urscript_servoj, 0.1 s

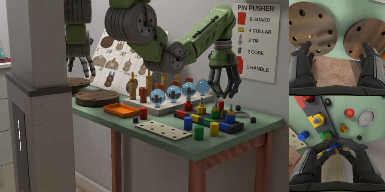R joints -17 -1 41 74 99 162 128, 485 -108 108, -2 -14 -99, 99 -14 0, 8, tips 18 -11 147, 18 13 147, -18 12 147, -18 -13 146. L joints 69 -33 64 84 63 -152 104, 196 494 109, 0 0 -100, 34 -94 0, 126, tips 18 74 147, 18 -74 147, -18 -74 147, -18 74 147. Torso joints 750. Base. Camera -422 -1125 448, 49 84 -25, 86 -50 0
servoj([-0.2948, -0.0115, 0.7193, 1.2899, 1.7264, 2.8341, 2.2389]) # right
rq_move(239) # right
set_thumb([0.018, -0.011, 0.147]) # right
set_index([0.018, 0.013, 0.147]) # right
set_middle([-0.018, 0.012, 0.147]) # right
set_ring([-0.018, -0.013, 0.146]) # right
servoj([1.1994, -0.5789, 1.1084, 1.4658, 1.1020, -2.6467, 1.8235]) # left
rq_move(0) # left
set_thumb([0.018, 0.074, 0.147]) # left
set_index([0.018, -0.074, 0.147]) # left
set_middle([-0.018, -0.074, 0.147]) # left
set_ring([-0.018, 0.074, 0.147]) # left
set_torso([0.750])
set_base([0.000, 0.000, 0.0000])

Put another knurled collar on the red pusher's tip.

servoj([-0.3722, 0.1101, 0.5911, 1.2923, 1.8192, 2.7464, 2.2454]) # right
rq_move(255) # right
set_thumb([0.018, -0.006, 0.147]) # right
set_index([0.018, 0.008, 0.147]) # right
set_middle([-0.018, 0.007, 0.147]) # right
set_ring([-0.018, -0.008, 0.146]) # right
servoj([1.2014, -0.5799, 1.1091, 1.4661, 1.1036, -2.6474, 1.8225]) # left
set_base([0.000, 0.000, 0.0001])
